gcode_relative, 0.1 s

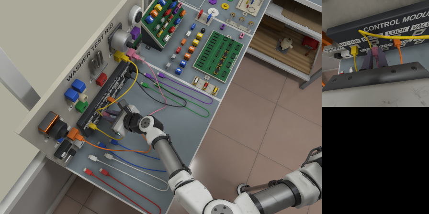R 880 286 138, 79 22 -58, 27 -96 0, 16. Camera 544 465 1095, 21 -34 -92, -72 -69 9

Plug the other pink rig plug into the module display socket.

G91 G1 X3.3 Y1.2 Z0.1 A0.0 B0.0 C0.0 S0.0
